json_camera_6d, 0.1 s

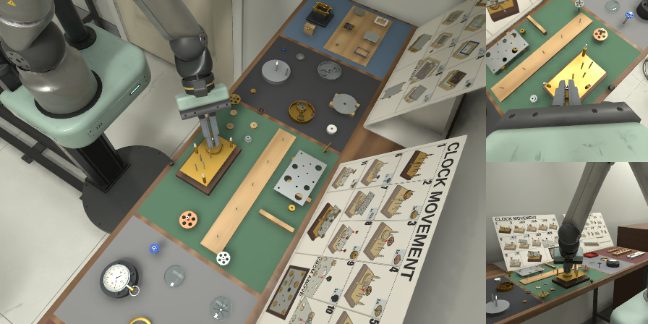R -69 -48 781, 18 88 44, -95 27 -15, 6. Base. Camera 1586, 1 -46 -89
{"arm": {"position": [-0.069, -0.048, 0.781], "rotation": [0.255, 0.391, -0.884, -0.950, 0.273, -0.153], "gripper": 0.006}, "base": [0.000, 0.000, 0.000]}

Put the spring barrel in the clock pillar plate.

{"arm": {"position": [-0.069, -0.047, 0.782], "rotation": [0.255, 0.391, -0.885, -0.950, 0.273, -0.153], "gripper": 0.000}, "base": [0.000, 0.000, 0.000]}
